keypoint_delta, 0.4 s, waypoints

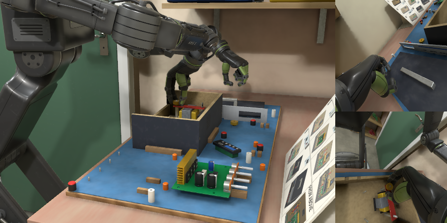R 29 300 1112, 0 100 0, -55 0 84, 25, tips 14 28 124, 24 68 125, 6 67 125, -10 42 59, -22 41 54. L 245 304 1307, 11 98 -13, -67 17 72, 11, tips 18 -28 106, 18 -66 108, 6 -43 74, -10 -40 66, -22 -39 60. Base. Camera 390, 0 29 96, 100 1 0

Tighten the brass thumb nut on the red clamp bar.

R500500500507500505492500494t500500500i501500500m500500500r500499502l500500501 L500500500497501504503499497t500500500i500501500m500500500r500500500l500500500 B500500500
